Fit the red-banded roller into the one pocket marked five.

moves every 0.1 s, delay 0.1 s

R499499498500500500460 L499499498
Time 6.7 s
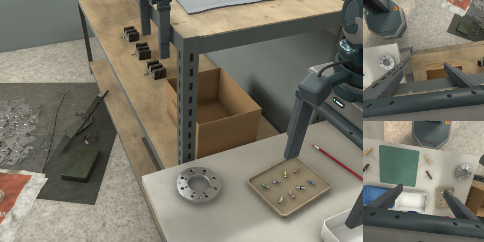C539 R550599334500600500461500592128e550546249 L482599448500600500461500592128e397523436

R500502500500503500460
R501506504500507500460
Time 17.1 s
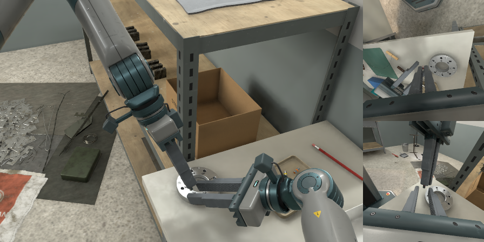C539 R506649371424550542549500587030e545617258 L504645374543587476470539587007e425539441

R536469478 L493506520514500524500e547463468
R538465478 L493513522517500530500e557483471
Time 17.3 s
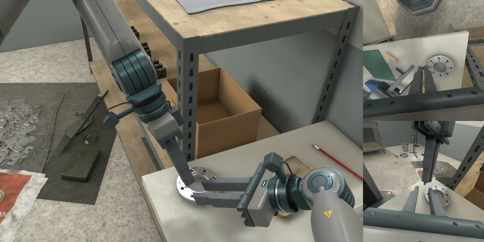C539 R510646369425550542549500587030e546615256 L503644376538590479468534589007e429533438

R532470482 L493517520516500530500e556503479
R522477487 L493518515513500525500e549516486
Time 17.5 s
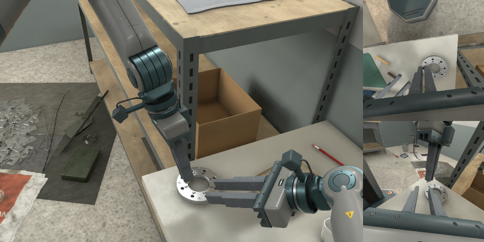C539 R517640365425550542549500587030e548611254 L502646380523597488464520591007e437529433

R511486492 L494515509508500517500e535516492
L496512504e522513496
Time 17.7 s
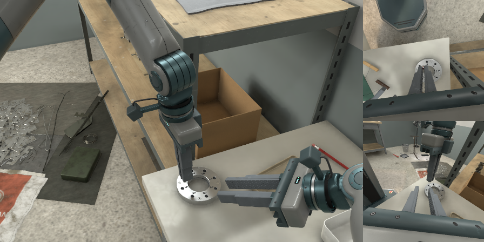C539 R521636363424550542549500587030e549609253 L501649383508600496462506592007e445530430

L497507501502500503500
hold
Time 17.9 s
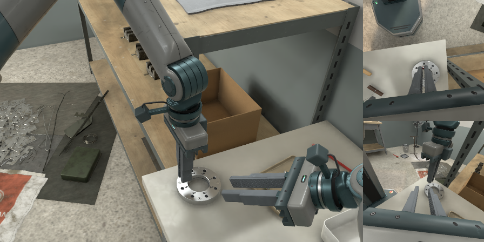C539 R522635362424550542549500587030e550608252 L501652384501600499461501592007e449532429

hold
hold
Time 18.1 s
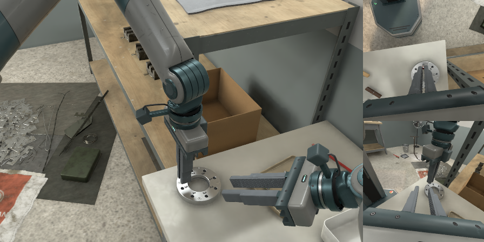C539 R522634362424550542549500587030e550608252 L500653384500600500461500592007e450533429

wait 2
L500503499
L501508500
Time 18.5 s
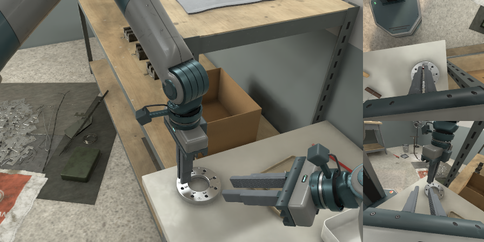C539 R522634362424550542549500587030e550608252 L500653384500600500461500592007e450533429

L501511500
R500499499 L501510500
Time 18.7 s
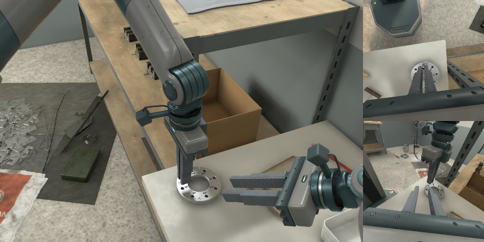C539 R522634362424550542549500587030e550608252 L500654385500600500461500592007e450534429

L500508499500503500500
L500506499500506500500
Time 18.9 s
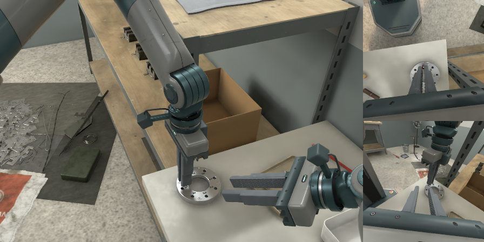C539 R523635362424550542549500587030e550608252 L501656385500600500461500592007e452535429

L499504498500508500500
L500503498500509500500
